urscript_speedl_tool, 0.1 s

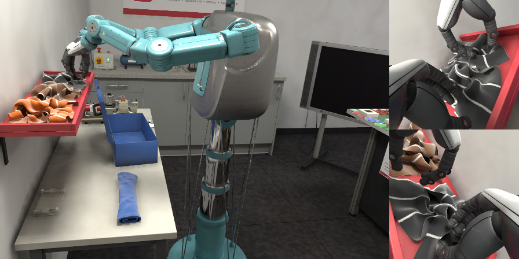R -500 333 1471, -4 100 -4, -69 -6 -72, 32, tips 15 23 124, 21 70 125, 4 71 125. L -452 330 1356, -5 100 2, 95 5 -31, 32, tips 15 -23 124, 21 -70 125, 4 -70 125. Base. Camera 768, 2 37 93, 100 -6 0

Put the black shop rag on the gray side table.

speedl(in_tool([0.007, -0.045, -0.019, 0.00, 0.00, 0.00]), a=5) # right
rq_move(170) # right
set_thumb([0.000, 0.000, 0.000]) # right
set_index([0.000, 0.000, 0.000]) # right
set_middle([0.000, 0.000, 0.000]) # right
speedl(in_tool([0.000, 0.000, 0.000, 0.00, 0.00, 0.00]), a=5) # left
rq_move(170) # left
set_thumb([0.000, 0.000, 0.000]) # left
set_index([0.000, 0.000, 0.000]) # left
set_middle([0.000, 0.000, 0.000]) # left
set_base([0.000, 0.000, 0.00])
